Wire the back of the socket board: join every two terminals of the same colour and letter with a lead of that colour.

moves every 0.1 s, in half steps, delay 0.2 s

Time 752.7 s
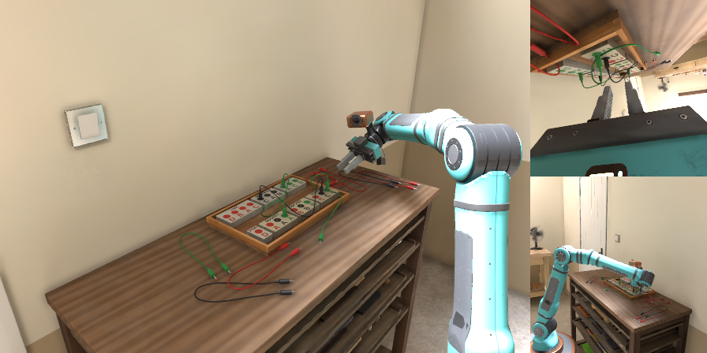C525 R559627539432552449561501420023

R455482336516452482500
R447500338517454484500
R440516343517458484500
R432546359516464487500
R428572379515470489500
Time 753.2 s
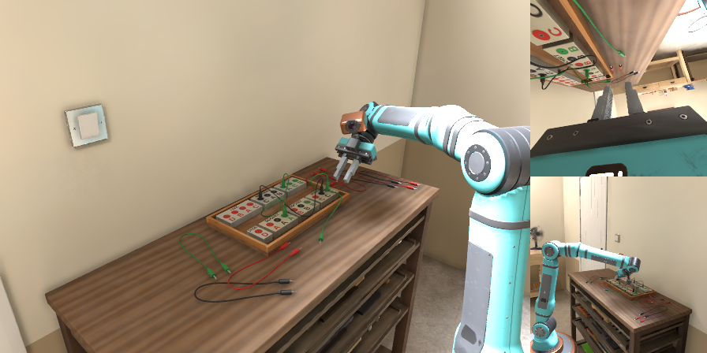C525 R549626506458566438583500444023

R435592411510480493500
R449596437507488495500
R467582464504496498500
R482560479
R494534492
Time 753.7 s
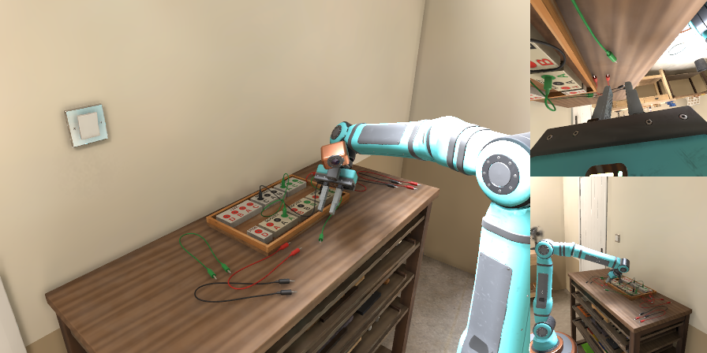C525 R538644490468571438589499454023

R498514496
hold
hold
hold
R501512497496500502508
R501528497493500503500
